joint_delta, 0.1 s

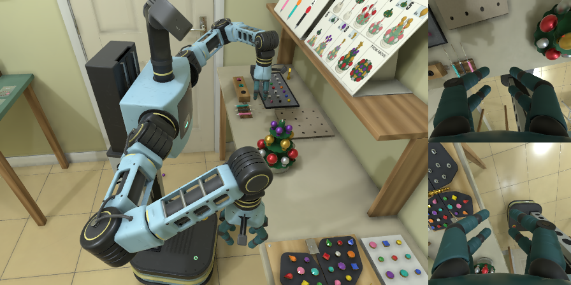R joints 136 96 -109 118 -81 115 26, 339 -424 1002, -1 0 -100, -100 2 1, 32, tips 19 -24 131, 19 24 131, -19 23 131, -19 -24 131. L joints 114 68 -94 125 -72 100 -32, 374 237 990, -1 0 -100, 0 -100 0, 32, tips 19 24 131, 19 -24 131, -19 -24 131, -19 24 131. Torso joints 611. Base. Camera 326 -789 1601, -10 75 -65, 99 14 0

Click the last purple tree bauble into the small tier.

R501502501503500502502499t500501500i500500500m500500500r500500500 L501503501503501500500500i500500500m500500500r500500500 B474519537
